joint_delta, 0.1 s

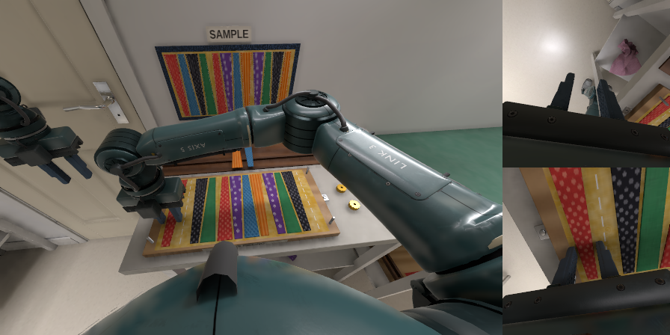R joints 92 -13 -95 82 -87 85 -84, 343 159 34, 0 0 -100, -2 -100 0, 30. L joints 111 68 -108 96 -82 91 -139, 455 390 100, 0 0 -100, 24 -97 0, 36. Torso joints 334. Base. Head -8 45. Camera 110 -11 415, 70 -10 -71, -14 -99 0

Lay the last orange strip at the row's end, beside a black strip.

R518514518501515517487500 L500500500500500500500500 B500500500
